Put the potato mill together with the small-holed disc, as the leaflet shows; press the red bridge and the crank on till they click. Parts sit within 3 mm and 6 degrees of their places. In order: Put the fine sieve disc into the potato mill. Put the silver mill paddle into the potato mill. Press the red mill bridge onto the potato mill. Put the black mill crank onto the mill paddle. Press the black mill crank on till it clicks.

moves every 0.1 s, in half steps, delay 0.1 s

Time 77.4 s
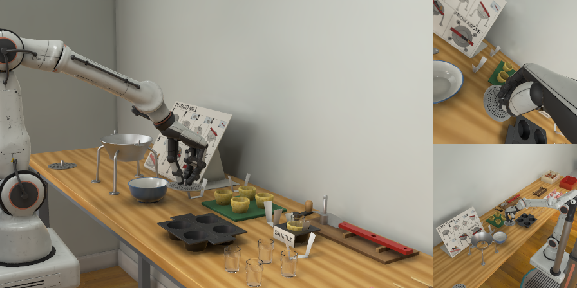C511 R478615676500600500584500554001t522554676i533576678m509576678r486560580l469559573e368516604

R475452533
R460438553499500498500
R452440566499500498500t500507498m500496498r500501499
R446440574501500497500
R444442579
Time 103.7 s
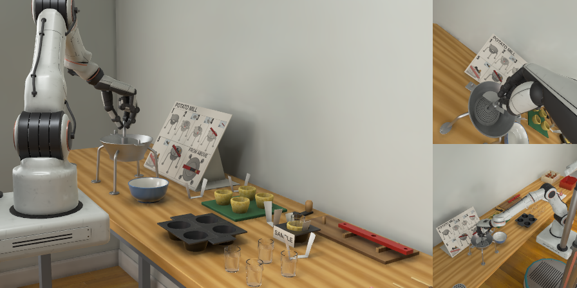C511 R418587759514599508581484556000t522556676i534578678m508576678r485561580l468560573e394491634

hold
R503498495
hold
hold
hold
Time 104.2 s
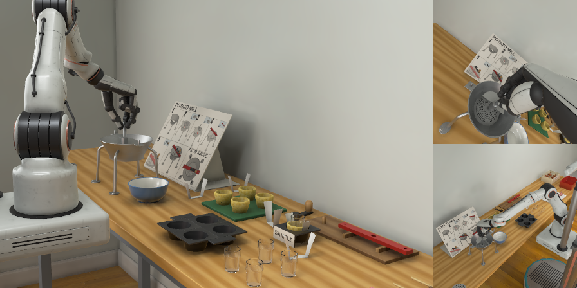C511 R419587758514599508581484556000t522556676i534578678m508576678r485561580l468560573e394491633

R505508503
R510520505500498500500
R509524503
R506520498
R501518497
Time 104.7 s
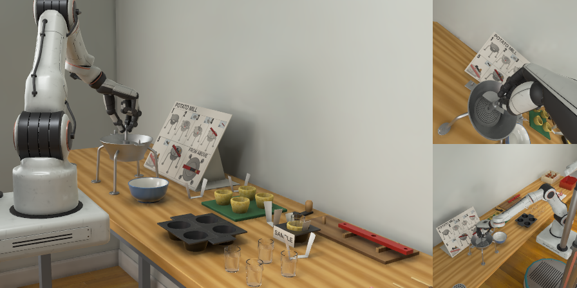C511 R420591759513599508581485557000t522556676i534578678m508576678r485561580l468560573e395493635

R499518498
R499518496
R499516496
R499510496
hold
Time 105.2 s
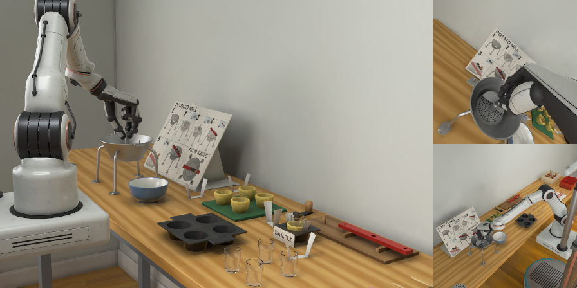C511 R420597759514599508581484557000t522556676i534578678m508576678r485561580l468560573e395494637

hold
hold
R501500497t500507498
Rt500503498i499499499m500500498r500499502l501499502
Rt499496500i500505500m501506499r501495505l501498505
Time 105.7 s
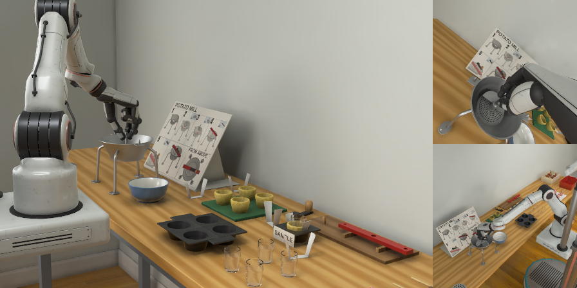C511 R420597759514599508581484557000t522556676i534578678m508576678r485561580l469560573e395494637

Rt499491500i500508500m501510500r501497512l502495508
Rt499490501i500508500m501509501r500498510l501497509
Rm500506501r500500507
Ri500502500m500502500r500500503
Rr500500502l501500502
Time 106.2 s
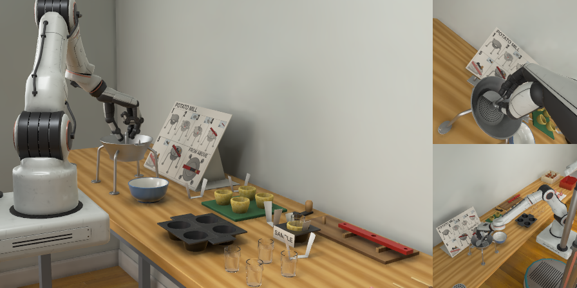C511 R420597759514599508581484557020t521546676i533587678m509587678r486557593l469555583e395494637

R501494497t500498500i500502500m500502500
R503470497t500492500i500508500m500508500
R508440493t500490500i500510500m500510500
R518416484
R527408474
R541410465499500503500
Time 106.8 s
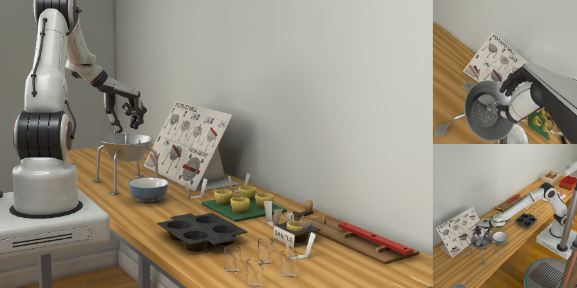C511 R423584757514599508581484557039t521536677i533597678m509597678r486557594l470555585e396489630

R555420455
R567436447499502503500
R576446442499502503500
R580460436
R580470436498500501500
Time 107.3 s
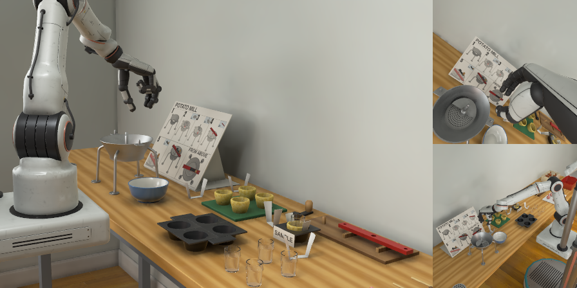C511 R438567746512599508581486557040t521536676i534597678m509597678r486557594l470555585e401483617

R583478433496502501500
R585484432
R586490434498500501500
R585494432499500503500
R585500432
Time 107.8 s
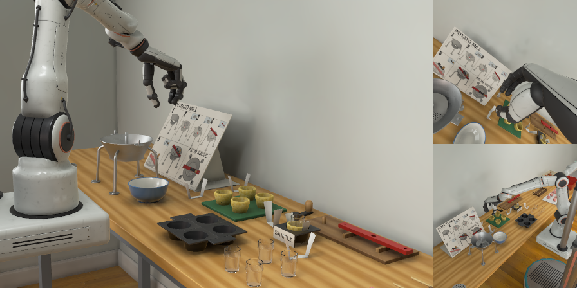C511 R460562729510599506581488557040t521536676i533597678m509597678r486557594l470555585e404479603

R585504432498502501500
R585506432
R585508432498502501500
R585510432
R583514433498502501500
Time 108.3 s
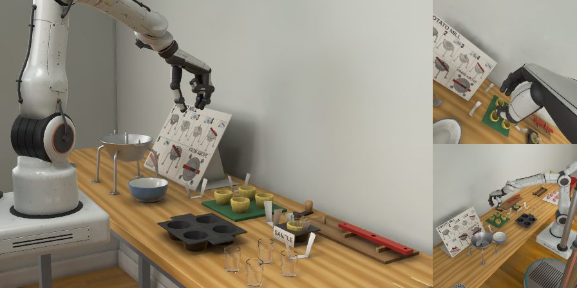C511 R483563711507600505582491556040t521536676i533597678m509597678r486557594l470555585e406477596

R583516433
R583518433498502501500
R581520433
R582520435
R584522435498502501500
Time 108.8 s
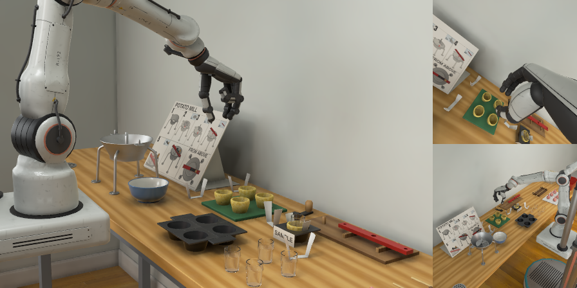C511 R506568693505600504583493556040t521536676i533597678m509597678r486557594l470555585e410478595

R583524433
R583524433
R581526433500500500500
R582526435
R580530436498502501500
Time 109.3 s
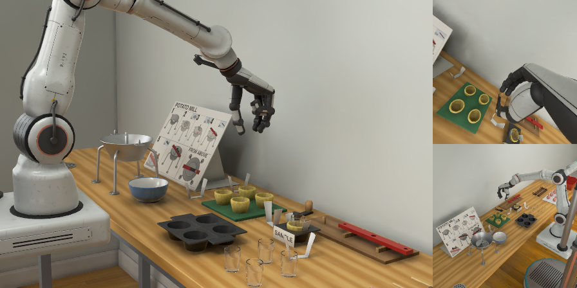C511 R529575676504600503583495556040t521536676i533597678m509597678r486557594l470555585e419480598

R580530436
R580532436
R579532434500500500500
R578532437498500501500
R578534437
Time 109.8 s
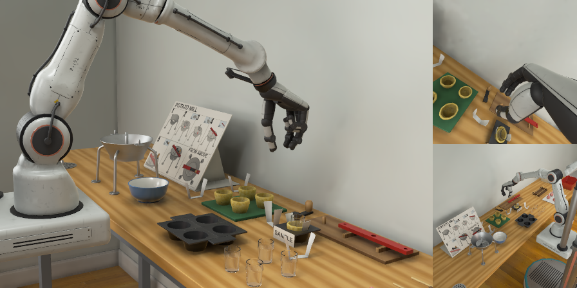C511 R551584659502600502583497555040t521536676i533597678m509597678r486557594l470555585e435485599

R577536439499502498500
R576536437
R577538439500502500500
R577540439
R577542439
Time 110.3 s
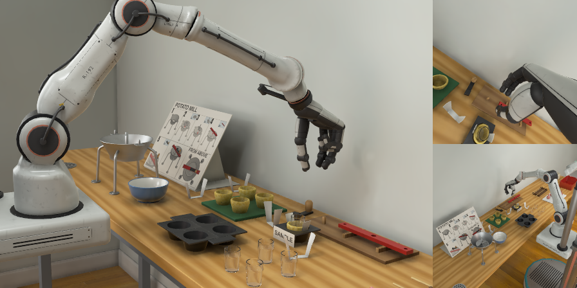C511 R573594642500600501584499555040t521536676i533597678m509597678r486557594l470555585e452495597

R575542440497502499500
R576544442
R574548444499500498500
R570550443
R567552447
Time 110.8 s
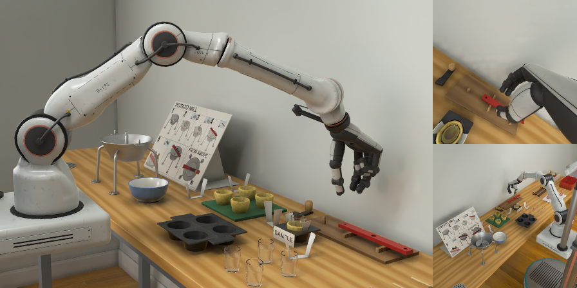C511 R594607626499600500584501554040t521536676i533597678m509597678r486557594l470555585e470513592

R560554453
R544550467
R525540481
R511520494
hold
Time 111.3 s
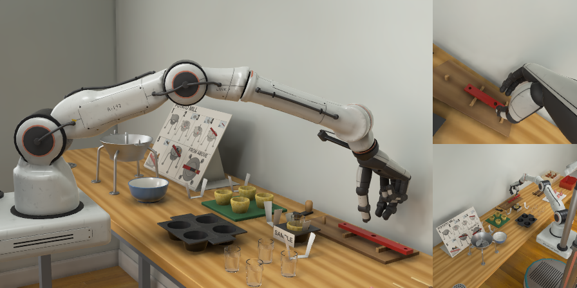C511 R608621615499600500584501555040t521536676i533597678m509597678r486557594l470555585e482533588

hold
hold
hold
hold
hold
R494496502
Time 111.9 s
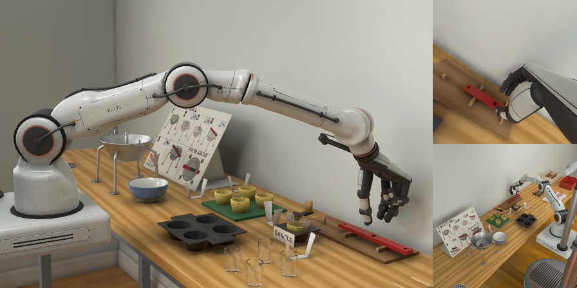C511 R608622615500600500584500554040t521536676i533597678m509597678r486557594l470555585e482534588

hold
hold
R498498501
hold
R498508501
